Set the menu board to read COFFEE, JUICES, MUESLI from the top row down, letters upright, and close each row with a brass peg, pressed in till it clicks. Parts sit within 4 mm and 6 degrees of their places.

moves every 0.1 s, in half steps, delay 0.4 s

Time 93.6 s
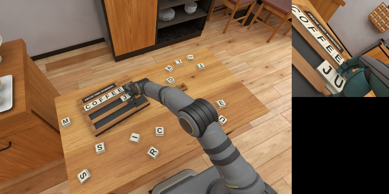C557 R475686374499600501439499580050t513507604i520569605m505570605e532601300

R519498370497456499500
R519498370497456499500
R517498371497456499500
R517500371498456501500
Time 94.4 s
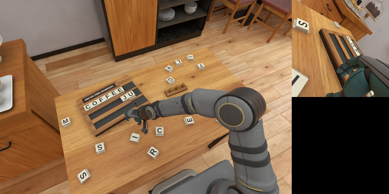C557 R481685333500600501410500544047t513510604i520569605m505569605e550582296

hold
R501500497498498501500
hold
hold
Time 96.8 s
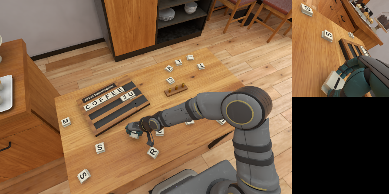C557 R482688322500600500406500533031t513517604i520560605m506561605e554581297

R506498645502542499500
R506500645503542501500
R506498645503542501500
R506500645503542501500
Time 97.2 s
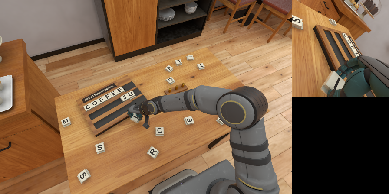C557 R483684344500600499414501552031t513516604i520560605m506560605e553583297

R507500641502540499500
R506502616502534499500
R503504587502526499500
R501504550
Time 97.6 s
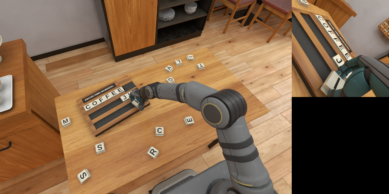C557 R484684367500600499429501570031t513516605i520560605m506560605e546590301

R502504525
hold
hold
hold
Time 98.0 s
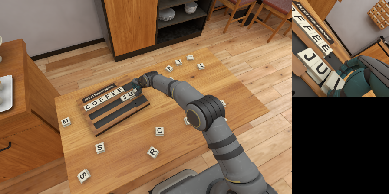C557 R485685385500600499443501582031t513516605i520560605m506560605e539603304

Rt502517496
R500504500
R500514500502502499500
R500524500
R500524500
R500520500
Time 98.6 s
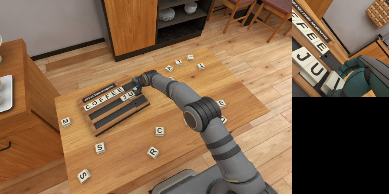C557 R485685387500600500444500583031t513516604i520560605m506560605e537606305

R497514499
R487506494
R474502483
R462500472
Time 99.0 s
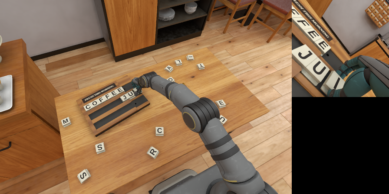C557 R484688387500600501445500583031t513516604i520560605m506560605e537608305

R454500467
R457500470t501508499i500496500m499496499
R465500476t501500500i500499500m500499500
R478500484t500499500i500501500m500501500
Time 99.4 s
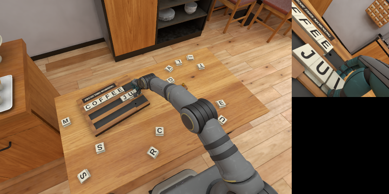C557 R483690386500600501445500583031t513516604i520560605m506560605e535609305

Rt500499500i500502500m500502500
Rt500498500i500502500m500502500
R499500498t501497500i500503500m500503500
Rt501494500i500506500m500505500
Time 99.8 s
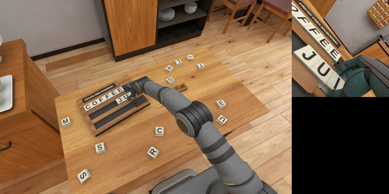C557 R476690381500600501445500583032t513516605i520560606m505561605e531608302

Rt501493500i500507500
Rt501493500i500507500
Rt501494500i500506500m500501500
R501492502t501492500i500509500m500504500
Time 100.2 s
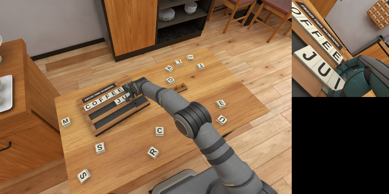C557 R474690380500600501445500583035t512515604i520562605m506564605e530608301

R501480502i500509500m500504500
R509474489501504502500t500498500i501510500
R526474469501512502500t499503500i501500500m500501500
R546482439500520500500i500496500m500499500
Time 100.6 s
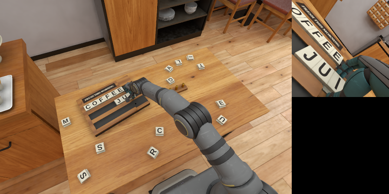C557 R474690380500600501445500583043t513510604i519565605m505566605e530608301

R563490415500528500500
R577494398499534498500
R584496389498538501500
R588496388498538501500
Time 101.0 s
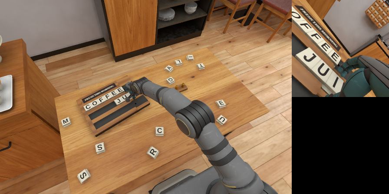C557 R476686378500600501447499585052t513507604i520573605m506570605e530603300

R588498388498538501500
R586498388499538498500
R585500387499540498500
R584498387499540498500
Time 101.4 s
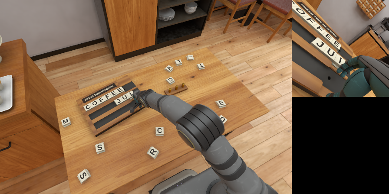C557 R488686361499600501464499593047t512509604i520569605m505569605e527589287

R584498389499538498500
R575500405499534498500
R558502425499526498500
R538504454499516498500
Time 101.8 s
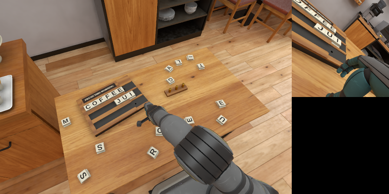C557 R501686343499600501484499599047t512509604i520569605m505569605e523580270

R520502477
hold
R502500499500502500500
hold
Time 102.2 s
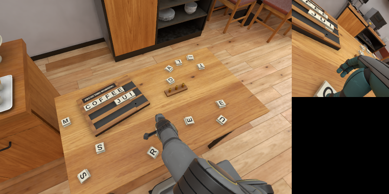C557 R513686328499600501502499600047t512509604i520569605m505569605e520578254

hold
R501516502
R499532503498500501500
R499542503
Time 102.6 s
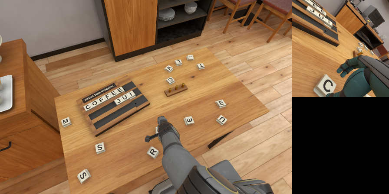C557 R514686326500600501504499600047t512509604i520569605m505569605e520578251

R501542502t500503500i500497500m500497500
R501534502500500500500t500505500i500495500m500495500
R503524501m500495500
Rt500505500i500495500m500495500
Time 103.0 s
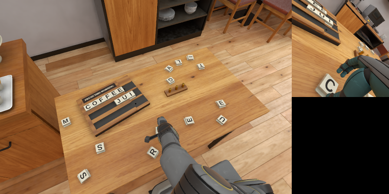C557 R514689326500600500504500600047t512509604i520569605m505569605e519579252

Rt500504500i500495500m500495500
Rt500504500i500495500m500495500
Rt500499500i500495500m500495500
R501488502t500503500i500499500m500499500
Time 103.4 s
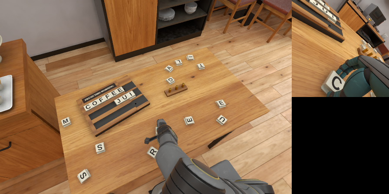C557 R514694326500600500504500600039t513513604i520565605m505564605e516583255

R499474504t501510499i500497500m500497499
R490454522500494500500t501517497i499495499m500495498
R479442547500486500500t501517496i499494498m500493497
R462450579500476500500t501518496i499490498m499491497
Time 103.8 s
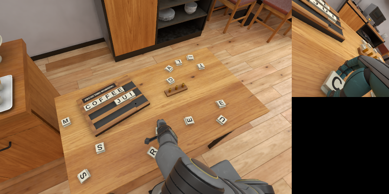C557 R514694326500600500504500600034t512514604i520560605m505560605e516583256

R452464606500468500500t501517496m499490497
R444482621500464500500
R442490628500462500500
R443494630501462502500
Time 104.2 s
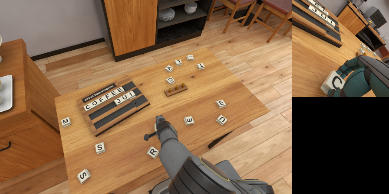C557 R512688330500600500500500600031t513517604i520561605m506561605e519580255

R441496630501462502500
R440496628501462502500
R440498628501462502500
R440498628501462504500
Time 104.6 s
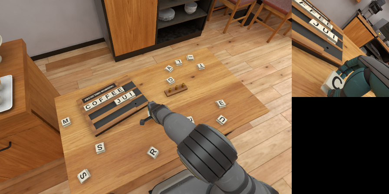C557 R503685349501600500481501598031t513517604i520560606m505560605e524579271

R443498625501462504500
R454500605501468504500
R467504580501476504500
R481506546
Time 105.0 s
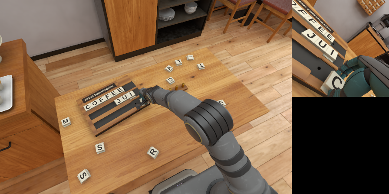C557 R493684369502600500460501592031t513517604i520560606m505560605e532586290

hold
R498502507501498502500
R501500502
hold
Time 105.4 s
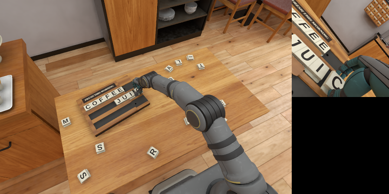C557 R485685385501600500445501584031t513517604i520560606m505560605e538602304

hold
R500510500501500502500
R500520500501500504500
R502526499
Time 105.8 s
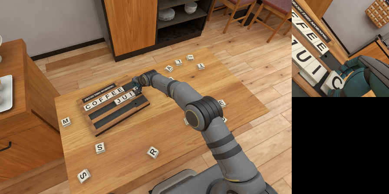C557 R485685387500600500444500583031t513517604i520560606m505560605e539606305

R500524500
R499518498
R494510496
R481504487
R467500477
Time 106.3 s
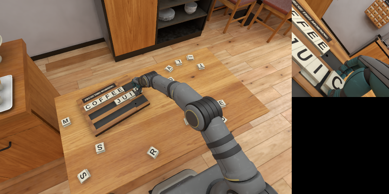C557 R485688387499600501444499583031t513517604i520560606m505560605e539608306

R457500470
R454500467t501513497i499493498m500493498
R460500473t500504500i500498500m500498500
R471500480t500499500i500501500m500501500
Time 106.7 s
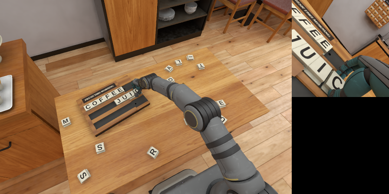C557 R484690387498600501444499583031t512517604i520560606m505560605e538609306

R484500488i500502500m500501500
Rt501498500i500502500m500502500
Rt501497500i500502500m500502500
Rt502494500i500506500m500505500
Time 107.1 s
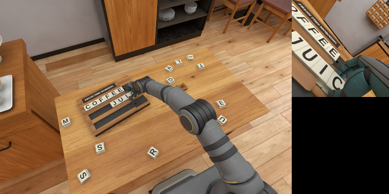C557 R477690382498600501444499583032t512516604i520560605m505561605e534608303

Rt502493500i500507500
hold
Rt503492501i501507500m500503500
R500496500t503490501m500504500
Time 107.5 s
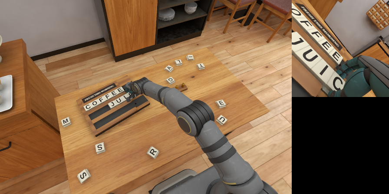C557 R475690380498600501444499583035t511516604i520562606m505563606e532608302

R501484497i500500499m500504500
R512476492498496501500t503489500i500499500m500502500
R531472486500488500500t500498500m501500500
R557480475500476500500t499503500m500499500
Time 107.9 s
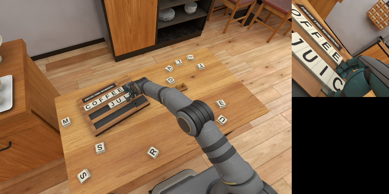C557 R474690381498600501444498583042t512514604i520569606m505567605e532608302

R583488463500466500500t498505500
R598494452500458500500
R607496447499452498500
R610496444499450498500
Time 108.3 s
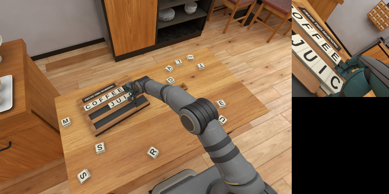C557 R477687379498600500441499581052t514505605i520569605m506569605e534604302

R610496444498450501500t500501500
R611494446498450501500
R611496446498452501500
R611496446500452500500e625508479
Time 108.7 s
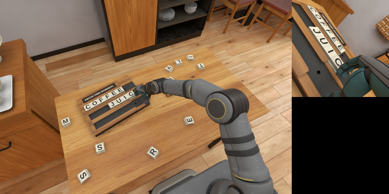C557 R492686372499600500425499566047t513509605i520569605m505569605e551595306

R613498445500452500500e615512474
R613500445498450501500e607514468
R613500445498450501500
R613500445498450501500
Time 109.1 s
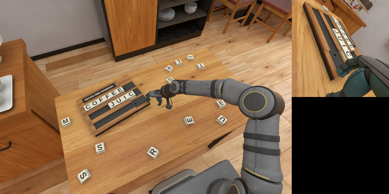C557 R510686363500600500410500543047t513510605i520569605m505569605e575594306

R613500445498452501500
R613500445499452498500
R613500445499452498500
R602500451499456498500
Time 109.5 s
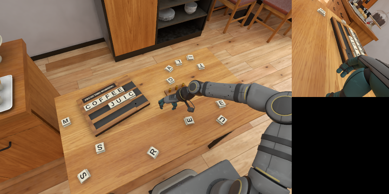C557 R528686354500600500402500517047t513510605i520569605m505569605e593595301

R581502459498464501500
R555504474498476501500
R529504486
hold
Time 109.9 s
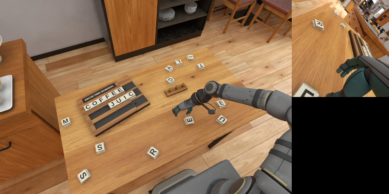C557 R546685345500600501400500491047t513510605i520569605m505569605e605597294

hold
hold
hold
R501516502
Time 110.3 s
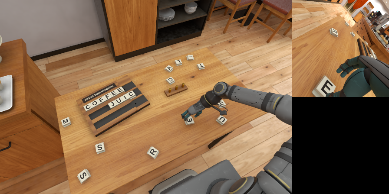C557 R554686341499600500403499478047t513510605i520569605m505569605e610598290

R501532502499502498500
R501542502
R501542502t500502500i500497500m500497500
R500532500500500500500t500505500i500495500m500495500
R500522500i500495500m500495500
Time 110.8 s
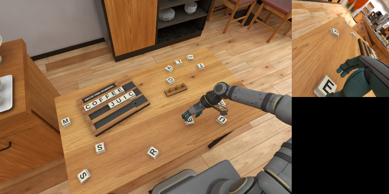C557 R555687341500600500403500478047t513510605i520569605m505569605e610599290

R500512500t500504500i500495500m500495500
Rt500504500i500495500m500495500
Rt500504500i500494500m500495500
R500498500t500501500i500494500m500495500
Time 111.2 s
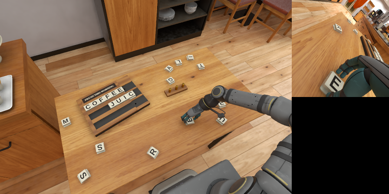C557 R555693341500600500402500478041t513512605i520566605m505566605e610602292

R500488500t500503499i500498499m500499499
R499476503t501511498i499496499m500497499
R492468509500508500500t501518496i499495498m500495498
R484468516500518500500t501518496i499493498m500493498
